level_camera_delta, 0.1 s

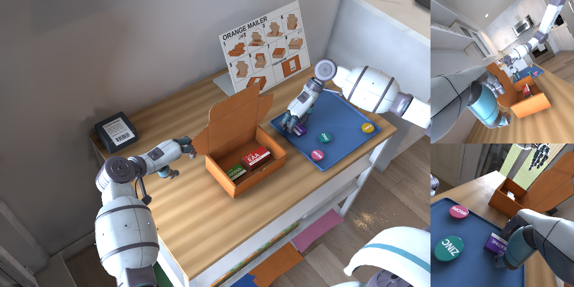R 331 1170 996, -1 100 1, -83 0 -56, 43, tips 22 24 154, 30 87 155, 6 86 155. L -91 992 689, 34 87 36, -61 50 -62, 55, tips 21 -21 153, 30 -95 155, 6 -96 154. Base. Camera 1996, 1 79 61, 100 -1 0

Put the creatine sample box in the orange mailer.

R501501501500500500485t500505499i500495499m500497499 L500500500500500500501t500500500i500499500m500499500 B500500500
